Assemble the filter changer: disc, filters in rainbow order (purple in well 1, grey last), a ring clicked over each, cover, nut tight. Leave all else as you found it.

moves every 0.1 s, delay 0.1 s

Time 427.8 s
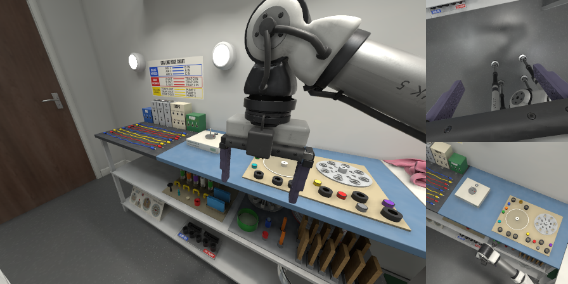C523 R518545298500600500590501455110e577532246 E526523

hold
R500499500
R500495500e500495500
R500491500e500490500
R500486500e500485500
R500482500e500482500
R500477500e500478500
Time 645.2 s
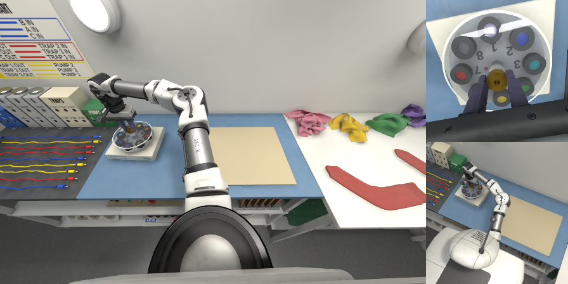C550 R398620368499600500400499509029e482559333 E498550

R500500500500556499500
R501500500500556499500
R501500501500557499500
R501500500500557499500
R501500500500545499510
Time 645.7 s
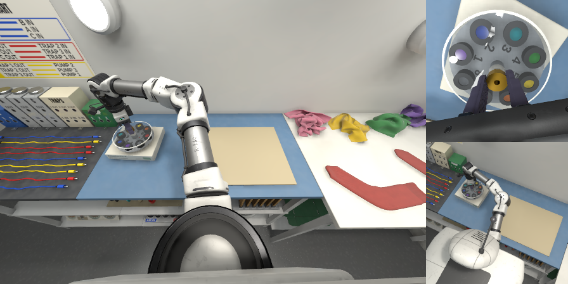C550 R398620368499600500452500588029e482556332 E498550

R501500500500524499500
hold
hold
hold
hold
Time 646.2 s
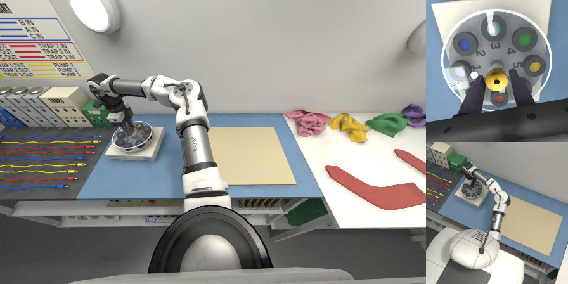C550 R399620368500600500491500600039e481555332 E498550

R499500500500488500500
R500500500500467500500
R500500500500451500500
R500500500499445500500
R500501500499444500500
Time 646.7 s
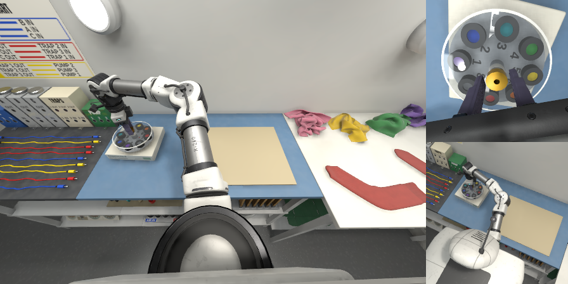C550 R399620368500600500454500589039e482556332 E498550

R500501500500443500500
R500500500500443500500
R500499500500444500500
R500500500500444500500
R500500500500444500500
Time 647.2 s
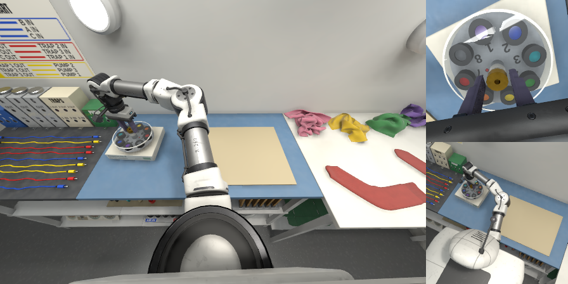C550 R399620368500600500401500512039e482559332 E498550

R500500500500443500500
R500500500500443500500
R500500500499444500500
R500500500499444499500
R500500500500444500500
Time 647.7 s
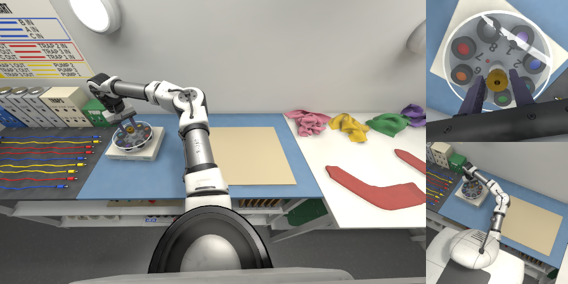C550 R399620368500600500435500424039e482561333 E498550

R499500500500443500500
R500500500500444500500
R500500500499444500500
R501500500499444500500
R500500500500443500500
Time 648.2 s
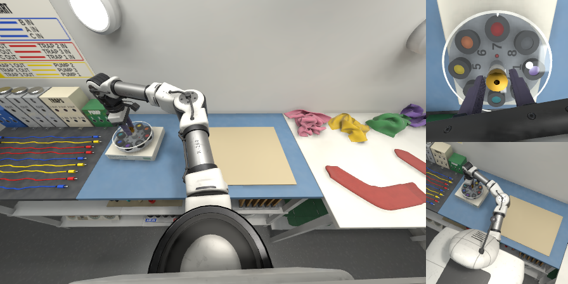C550 R398620368500600500527500404039e482563333 E498550

R500500500500443500500
R500500500500444500500
R500500500499444500500
R500501500499444500500
R499500500500444500500
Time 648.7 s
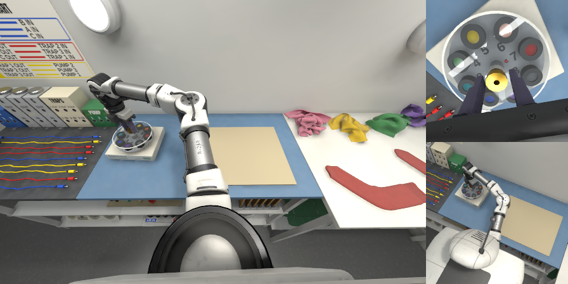C550 R399620368500600500595500469039e482564333 E498550

R500500500500444500500
R500500500500443500500
R500500500500443499500
R500500500500455499500
R500500500500476500500
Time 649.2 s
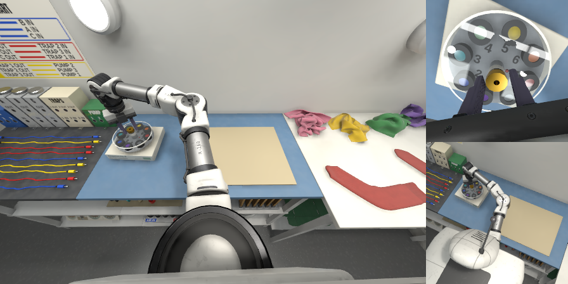C550 R399620368500600500578500562039e482565333 E498550

hold
hold
hold
R500500500500501500477
hold
hold
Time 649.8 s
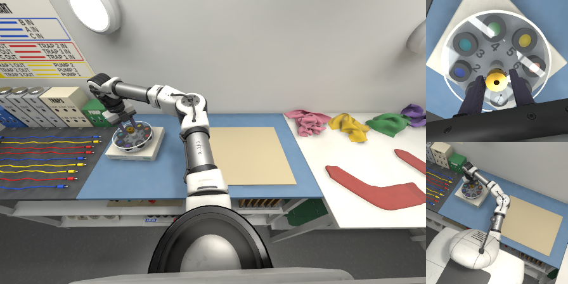C550 R399620368500600500564500577039e482565333 E498550

hold
hold
hold
R500500500500503500500
R500500500500521500500
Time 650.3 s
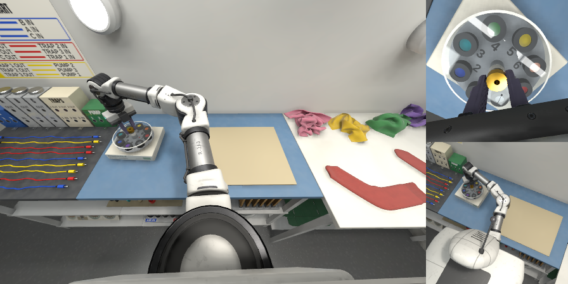C550 R398620368500600500564500577029e482565333 E498550

R500500500500542500500
R500500500500554500500
R500500500500556500500
R500500500500556500500
R500500500500557500500
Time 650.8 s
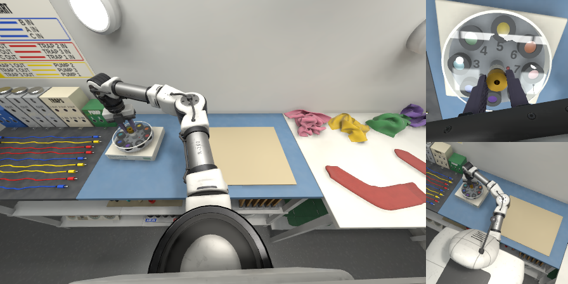C550 R398620368500600500598500521029e482565333 E498550

R500500500501557500500
R500500500501556500500
R500500500501556500500e501501500
R500500500501556500500
R500500500501557500500
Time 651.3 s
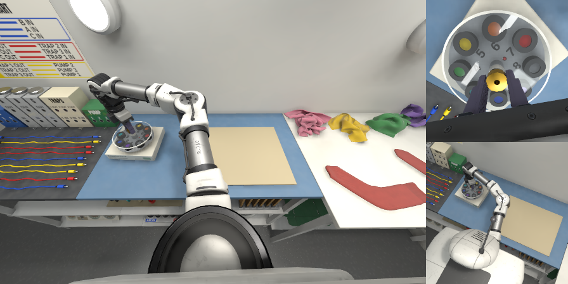C550 R398620368500600500571500430029e482564333 E498550

R500500500501557500500
R500500500501556500500
R500500500501556499500
R500500500501556499500
R500500500501557499500
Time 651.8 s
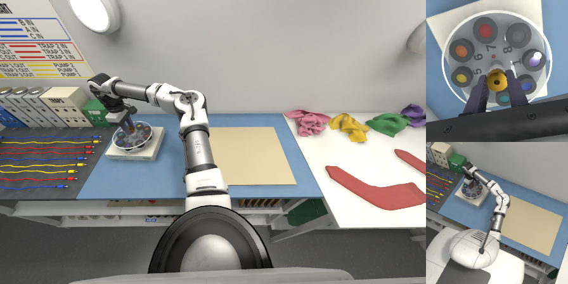C550 R398621368500600499482499402029e482563333 E498550

R501500500501557499500
R501500500501556499500
R501500500501556499500
R500500500501557499500
R500500500501557499500
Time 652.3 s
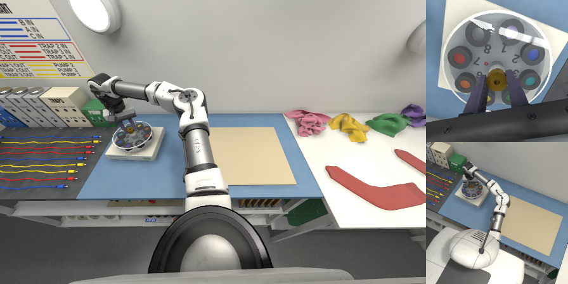C550 R398621368499600499408499461029e482561333 E498550

R500500500501556499500
R501500500501556499500
R501500500501556499500
R501500500500557499500
R501500500500557499500
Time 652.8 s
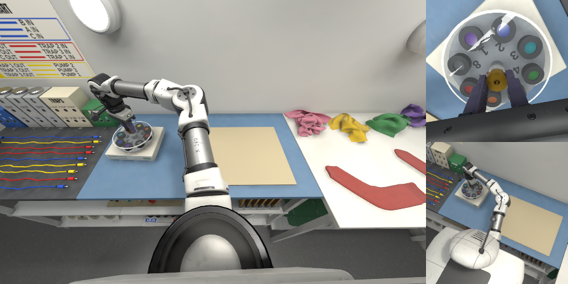C550 R398621368499600500416499555029e482558332 E498550

R501500500500557499500
R501500500500553499510
R501500500500534499500
R501500500500514499500
hold
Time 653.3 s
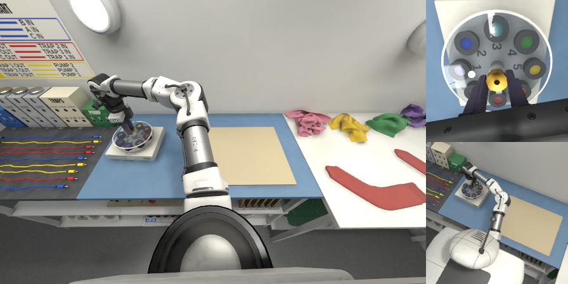C550 R398621368499600500488500599030e482556332 E498550

R499500500500497499500
R499500500500478499500
R500500500500458500500
R500500500499446500500
R500500500499444500500
